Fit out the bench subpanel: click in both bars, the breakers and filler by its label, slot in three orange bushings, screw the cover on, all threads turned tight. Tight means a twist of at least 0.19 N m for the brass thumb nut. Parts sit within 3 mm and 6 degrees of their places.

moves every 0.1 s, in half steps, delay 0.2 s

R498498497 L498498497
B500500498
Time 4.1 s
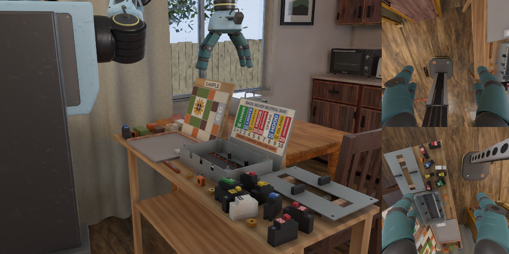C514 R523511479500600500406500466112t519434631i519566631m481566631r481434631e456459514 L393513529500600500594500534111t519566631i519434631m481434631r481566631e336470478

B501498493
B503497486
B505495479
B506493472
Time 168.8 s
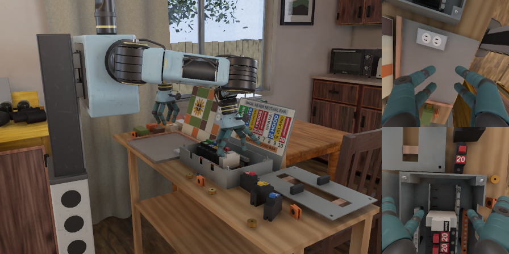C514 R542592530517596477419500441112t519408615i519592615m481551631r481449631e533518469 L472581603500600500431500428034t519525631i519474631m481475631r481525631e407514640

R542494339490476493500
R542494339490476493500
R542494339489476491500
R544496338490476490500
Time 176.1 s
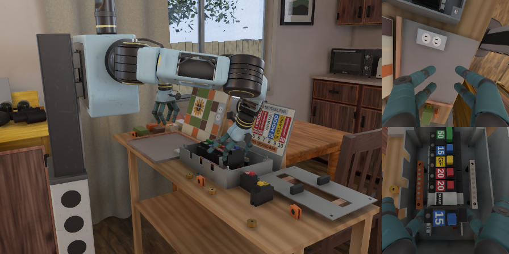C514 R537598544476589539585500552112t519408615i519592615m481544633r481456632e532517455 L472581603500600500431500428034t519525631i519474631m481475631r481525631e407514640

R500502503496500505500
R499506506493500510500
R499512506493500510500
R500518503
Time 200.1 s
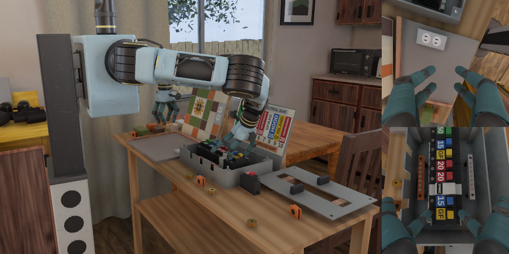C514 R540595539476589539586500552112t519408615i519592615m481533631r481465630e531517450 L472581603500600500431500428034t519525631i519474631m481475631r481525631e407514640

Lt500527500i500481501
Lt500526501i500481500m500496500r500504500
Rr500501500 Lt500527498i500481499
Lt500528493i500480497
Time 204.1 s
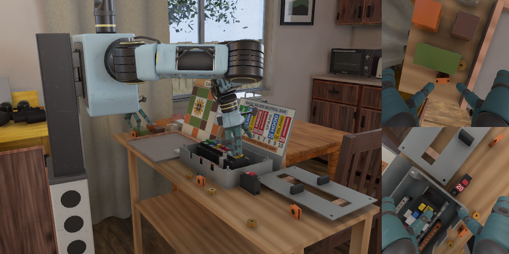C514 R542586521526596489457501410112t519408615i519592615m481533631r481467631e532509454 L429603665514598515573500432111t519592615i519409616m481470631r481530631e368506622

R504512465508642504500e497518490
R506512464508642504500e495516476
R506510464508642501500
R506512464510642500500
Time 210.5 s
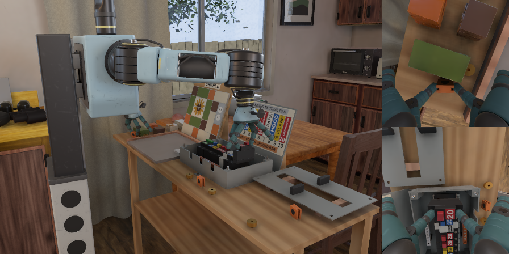C514 R548586526506599487413499450112t519408615i519592615m481527631r481473631e533515458 L429610666514598515574500433111t519592615i519409616m481478630r481522631e371508625

hold
hold
hold
R501502502496502505500
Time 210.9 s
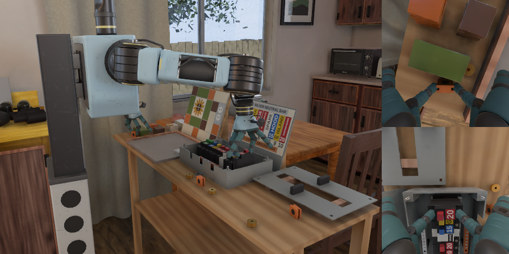C514 R548592526507599488414500448112t519408615i519592615m481527631r481473631e533517459 L429610666514598515574500433111t519592615i519409616m481478630r481522631e371508625

R502508506492504513500
R500514507
R501520504e500506524
R498520501
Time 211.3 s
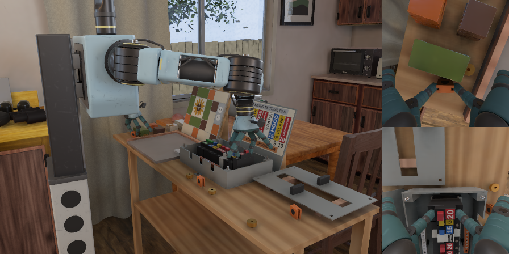C514 R548593526503599486414495449112t519408615i519592615m481527631r481473631e533518462 L429610666514598516574500433111t519592615i519409616m481478630r481522631e371508625

R499518498
R503512500500500500500
R506506501
R502506499504500492500
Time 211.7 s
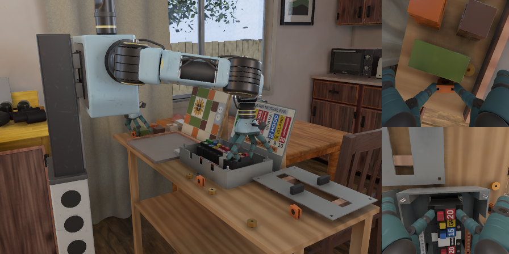C514 R548596527501599484414493450112t519408615i519592615m481527631r481473631e533519464 L429610666514598515574500433111t519592615i519409616m481478630r481522631e371508625

R495508493510500486500
R491514491510500486500
R493520493
R494526495
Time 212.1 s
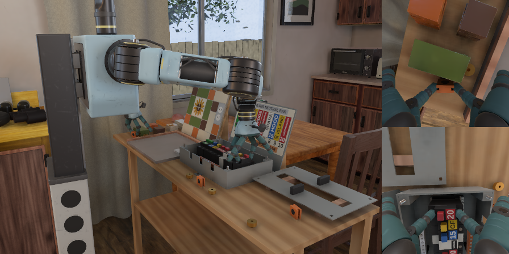C514 R548597527505599486414497450112t519408615i519592615m481527631r481473631e532519462 L429610666514598515574500433111t519592615i519409616m481478630r481522631e372508625

R497530495
hold
hold
R499516496
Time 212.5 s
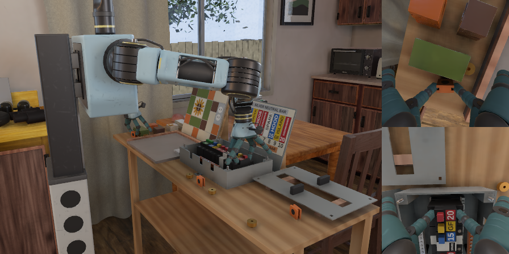C514 R547598527508599489414501450112t519408615i519592615m481527630r481473630e532520461 L428610666514598515574500433111t519592615i519409616m481478630r481522631e372508625

R500506497
R500498497
R500494497
R498494497
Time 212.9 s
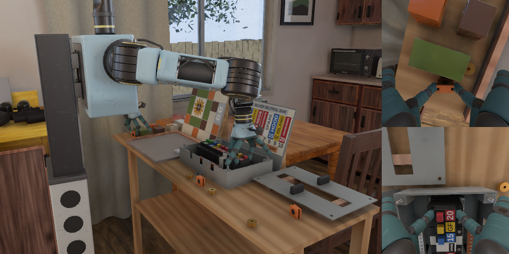C514 R548599527507599489414501450112t519408615i519592615m481527630r481473630e532520461 L429610666514598515574500433111t519592615i519409616m481478630r481522631e372508625

hold
R498496497
hold
hold
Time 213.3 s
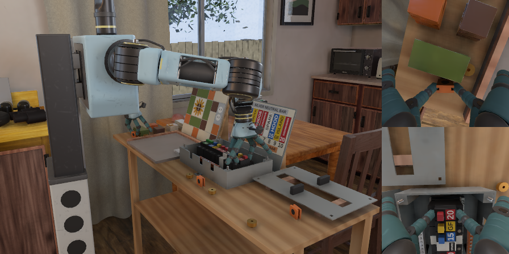C514 R547598526507599488414501450112t519408615i519592615m481527631r481472631e532520461 L429610666514598515575500433111t519592615i519409616m481478630r481522631e371508625

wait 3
R499498496
hold
hold
Rm500505500r500495500
Rm500518500r500482500
Rm500519501r500481500
Rm500519500r500481499
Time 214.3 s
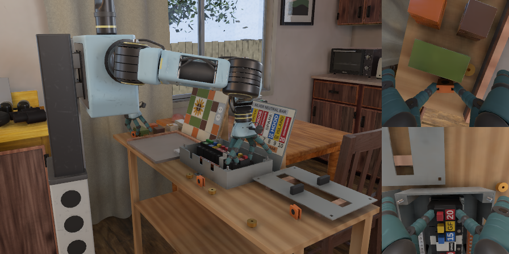C514 R547598526507599488414501450112t519408615i519592615m481528631r481470631e532519461 L429610666514598515575500433111t519592615i519409616m481478630r481522631e371508625

Rm500507500r500494500
Rm500499499r500502500
Rr500506500
Rm500496500
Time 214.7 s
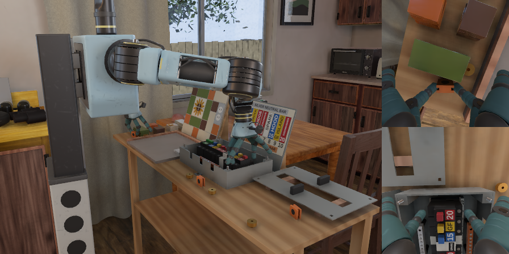C514 R548598526507599488414501450112t519408615i519592615m481546631r481453631e532519460 L429610666514598515574500433111t519592615i519409616m481478630r481522631e372508625

hold
hold
R506488484500502500500t500516511i500476514m500494500r500506500 L501476494
R513476463t500538516i500462516m500488500r500512500 L505452489
R528476426496506498500m500488500r500512500 L522422465500502500500
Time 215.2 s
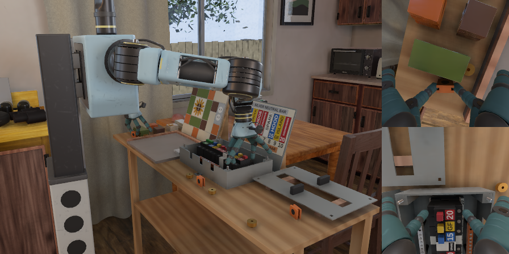C514 R548598526507599488414501450112t519408615i519592615m481542631r481458631e532519460 L429610666514598515574500433111t519592615i519409616m481478630r481522631e371508625

R541486389493510497500m500488500r500512500 L541404436500506500500e467488467
R553500361493514497500t500514501i500485501m500488500r500512500 L565414405500508500500
R559508349493516497500t500512500i500487500m500495500r500505500 L581434383500510500500
R561514345492516496500t500512500i500488500m500494500r500505500 L593458372500512500500
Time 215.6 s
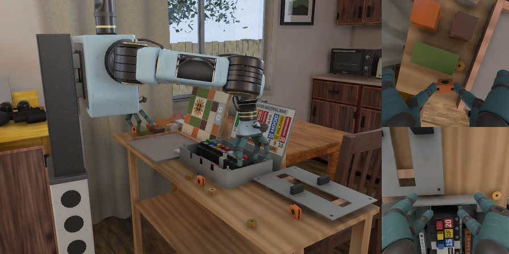C514 R552595514508599486412500453095t519445631i519556631m481529631r481471631e531517449 L433599660514598515573500432111t519592615i519409616m481478630r481522631e366505620

R561516345490516497500t500512500i500488500r500504500e468490417 L598470369500512500500e540516538
R560518344490516497500t500512500i500487500e466490426 L606476370500512500500
R560518344490516497500t500512500i500488500r500502500 L610478372499512498500
R557522349492516496500t500512500i500488500 L617478375499512498500
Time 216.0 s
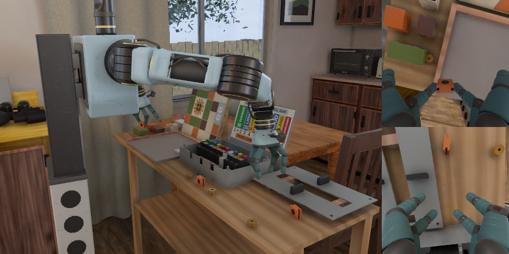C514 R562597490508598482408500461067t519460631i519543631m481522631r481478631e526516434 L447592641515598515569501428111t519592615i519409616m481478630r481522631e371507625

R552526360492514496500t500512500i500488500 L622478371499512498500
R540530390493510497500t500507500i500488500 L620480362500512500500
R528530426t500505500i500495500 L613480353500512500500
R514520461t500503500i500495500 L598480344499512498500e695526532
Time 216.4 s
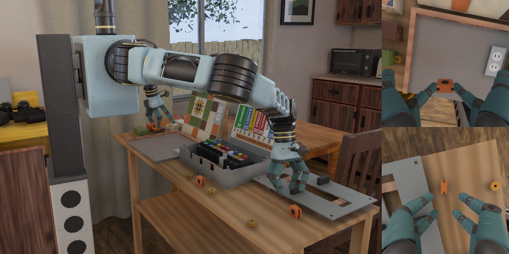C514 R571601467508597477405500469038t519474631i519529631m481521631r481479631e521516426 L466588621516598514565501424111t519592615i519409616m481478630r481522631e392512637

R504512482t500503499i500497499m500496499r500503499 L584478339499512498500e696526510
Rt500506498i500490497m500490497r500510497 L574478342499514498500e693522488
Rt500501500i500498500m500500499r500500501 L570478344497514500500e688520467
Rm500503501r500498501 L574482349497512500500e682518446
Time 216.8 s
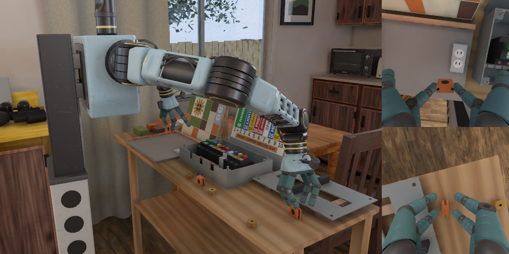C514 R574604460507597475405500470028t519479631i519523631m481520631r481480631e520517425 L483585596516598514560501420111t519592615i519409616m481478630r481522631e423517640

L577488354497512500500
Ri500501501m500503501 L575514368499510498500
L566542386499508498500
Rr500499500 L546556423
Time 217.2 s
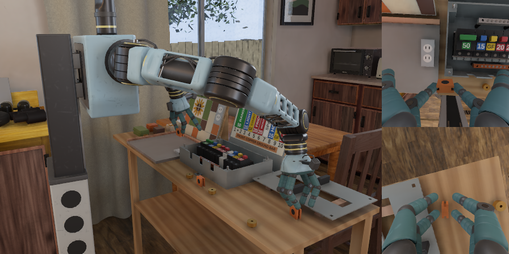C514 R574604459508597475405500470025t519479631i519521631m481520631r481480631e520517425 L495583573517598512554501416111t519592615i519409616m481478630r481522631e451520631

L523556457
L508538484
R497496502 L500522497
hold
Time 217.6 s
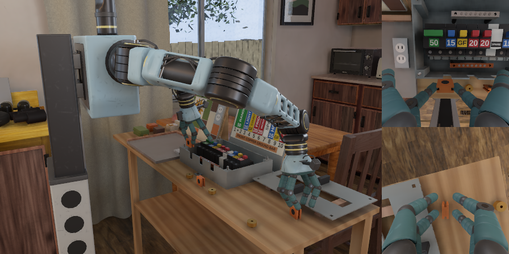C514 R574604459508597476405500470026t519479631i519521631m481521631r481479631e520517425 L502590561517598512552501415111t519592615i519409616m481478630r481522631e461524623

hold
hold
hold
hold
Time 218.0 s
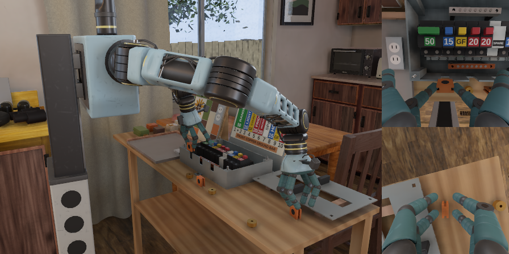C514 R574604459508597476405500470026t519479631i519521631m481521631r481479631e520517425 L503592560517598511552501415111t519592615i519409616m481478630r481522631e461526622

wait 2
R495498503 L497500502
R496498505
hold
L497498502
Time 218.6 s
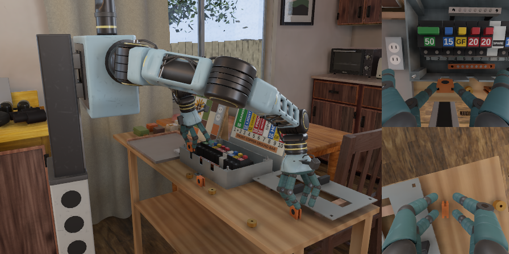C514 R574604460508597476405500470026t519479631i519521631m481521631r481479631e520517425 L503593560518598511552500415111t519592615i519409616m481478630r481522631e461526622

hold
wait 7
L498504501498500501500
L498508501
L498512501
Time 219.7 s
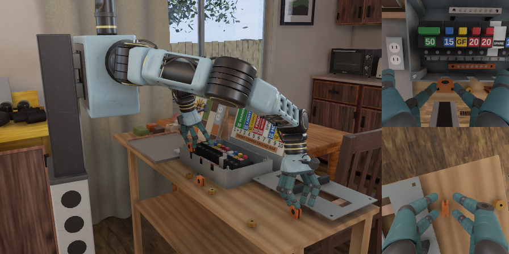C514 R574604460508597476405500470026t519479631i519521631m481521631r481479631e520517426 L502592560518598511552500415111t519592615i519409616m481478630r481522631e460526622

L498512501
L498514501
L498516501
L497516500
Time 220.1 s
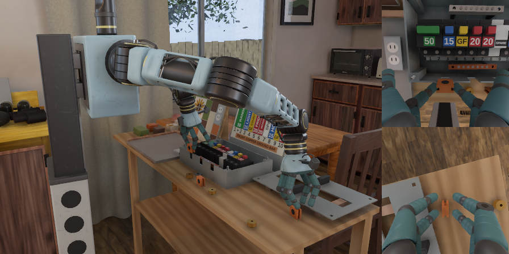C514 R574604460508597476405500470026t519479631i519521631m481521631r481479631e520517426 L503594560517598511552500414111t519592615i519409616m481478630r481522631e460527622

L497516500
L497514500
hold
hold
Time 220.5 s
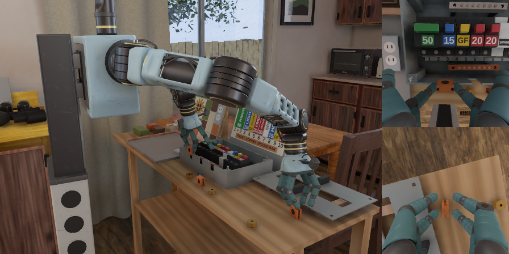C514 R574604460508597476405500470026t519479631i519521631m481521631r481479631e520517426 L503597560517598511552500415111t519592615i519409616m481478630r481521631e460528622

L497504502
hold
hold
hold
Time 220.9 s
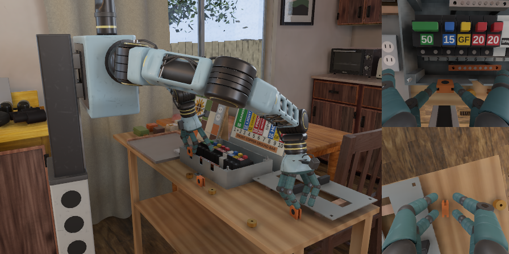C514 R574604460508597476405500470026t519479631i519521631m481521631r481479631e520517426 L503598560517598510552500414111t519592615i519409616m481478630r481521631e460528622

L498502501m500489500r500511500
Lm500487500r500513500
hold
Lm500487499r500513499
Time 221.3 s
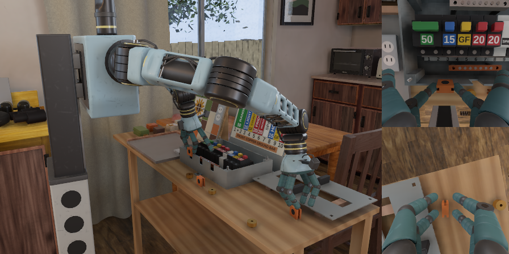C514 R574604460508597476405500470026t519479631i519521631m481521631r481479631e520517426 L503598560517598510552500414111t519592615i519409616m481473630r481526630e460528622

Lr500511499
Lm500497500r500506500
Lm500505501r500497501
Lm500508501r500492501
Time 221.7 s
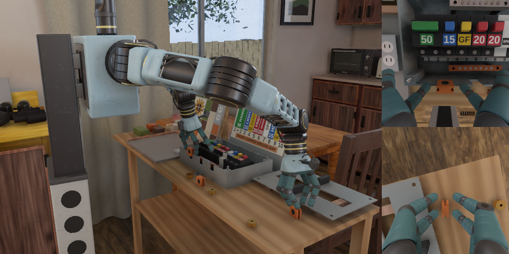C514 R574604460508597476405500470026t519479631i519521631m481521631r481479631e520517426 L503598560517598510552500414111t519592615i519409616m481462630r481539630e460528622

Lm500512501r500488501
Lm500513501r500487501
Lm500513500r500487500
Lm500511499r500488499
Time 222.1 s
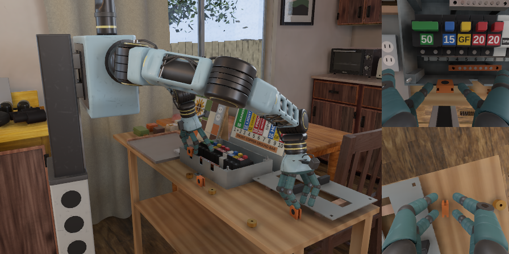C514 R574604460508597476405500470026t519479631i519521631m481521631r481479631e520517426 L503598560517598510552500414111t519592615i519409616m481472631r481529631e460528622

Lm500505499r500493499
Lm500498499r500500499
R497500500 L498500501
R499508498 L498490501
R499518498 L497480502m500491500r500511500
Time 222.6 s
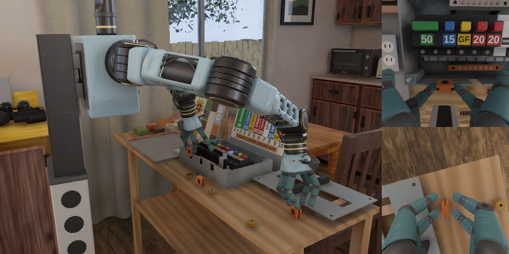C514 R574604460508597476405500470026t519479631i519521631m481521631r481479631e520517426 L503598560517598510552500414111t519592615i519409616m481476631r481523630e460528622

R499526498 L497470502499500498500m500493500r500515500
R497530500 L496468501500500497500m500496501r500509501
R497524500 L496476501r500501501
Lr500496501
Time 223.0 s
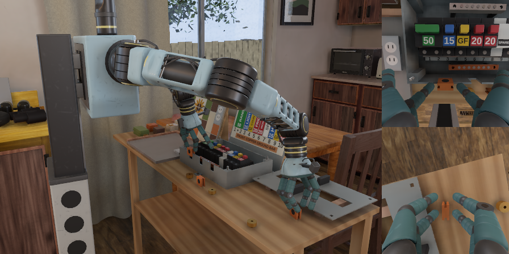C514 R574608460507597475405500470026t519479631i519521631m481521631r481479631e521518427 L503594560517598510552500414111t519592615i519409616m481469631r481534631e460527623

L498494501r500496500
hold
hold
hold
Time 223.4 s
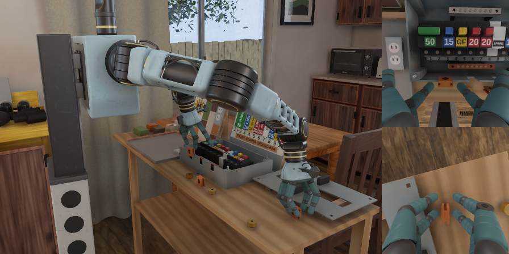C514 R574610460508597476405500470026t519479631i519521631m481521631r481479631e521519427 L503592560518598511552500415111t519592615i519409616m481470631r481530631e460526623

R498500501 L497498500
R498502501 L497496500
R498504501
hold
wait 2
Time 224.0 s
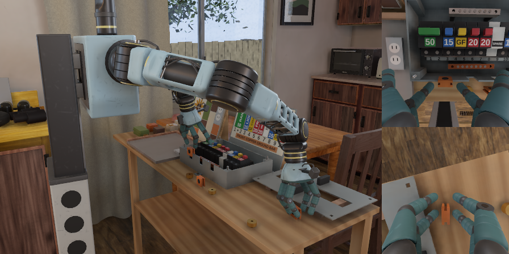C514 R574611460507597476405500470026t519479631i519521631m481521631r481479631e521519428 L503592560518598511552500415111t519592615i519409616m481470631r481530631e460526623

Lm500503500r500497500
Lm500510502r500491502
Lm500512500r500489500
Lm500512500r500488500
Lm500514498r500486498
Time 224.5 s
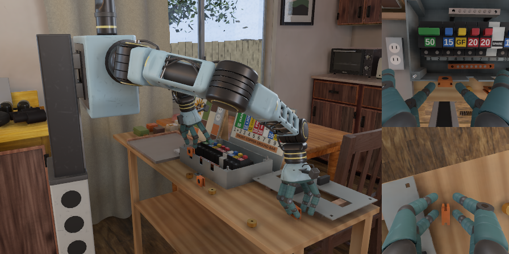C514 R575611460508597476405500470026t519479631i519521631m481521631r481479631e521519428 L503592560518598511552500415111t519592615i519409616m481477632r481524632e460526623

Lm500514498r500487498
Lm500512498r500487498
Lm500508498
Lr500495499
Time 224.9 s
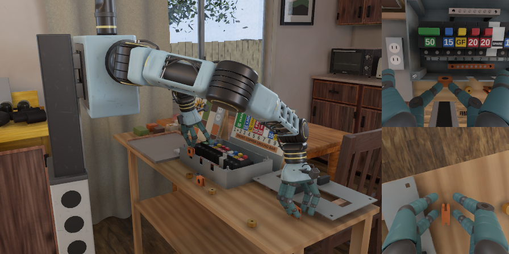C514 R575611460508597476405500470026t519479631i519521631m481521631r481479631e521519428 L503592560518598511552500415111t519592615i519409616m481490631r481511631e460526623

Lm500502499
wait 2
Rm500487498r500513498
Rm500482494r500518494
Rm500482493r500518493
Rm500483492r500517492
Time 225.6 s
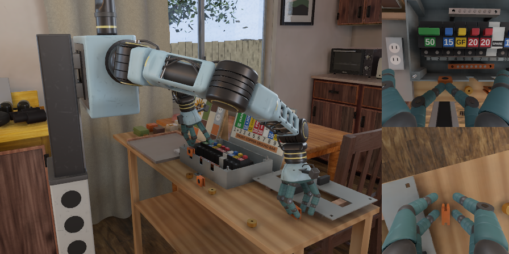C514 R575611460508597476405500470026t519479631i519521631m481516631r481484631e521519428 L503592560518598511552500415111t519592615i519409616m481493630r481507630e460526623

Rm500483492r500517492
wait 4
R490482510500498500500 L497506502
R480464520503496500500 L497512502
R458442545506494501500 L497518502
R437430570510492503500 L497518500
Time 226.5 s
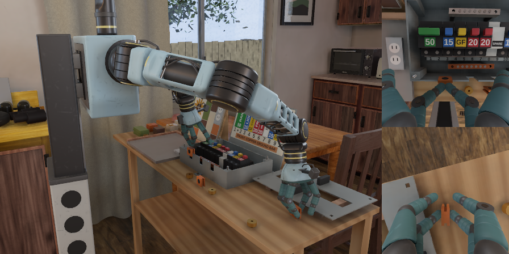C514 R574610460508597476405500470026t519479631i519521631m481513630r481487630e521518427 L503592560518598511552500415111t519592615i519409616m481493630r481507630e460526623

R419426590513490505500 L497522500m500504498r500497498
R408428602515488507500 L498524501m500506497r500495497
R403430609516486508500 L498524501m500507497r500496498
R400432611516486508500 L498524501m500506498r500497499
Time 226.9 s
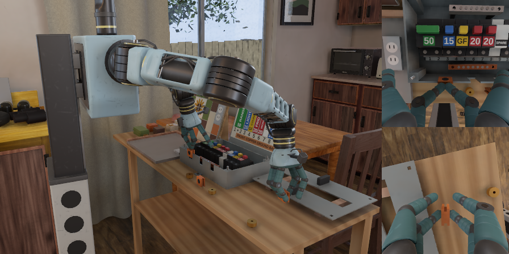C514 R565599471508598481406501465026t519479631i519521631m481513630r481487630e519515424 L502595560518598511552500415111t519592615i519409616m481494630r481507630e460527622

R400430611516486508500e516480518 L497524500m500503499r500498500
R400432611516486508500 L496522501m500502500
R401432613517488510500 L496520501m500501500
R401432613515488511500 L497520502m500503500r500496500
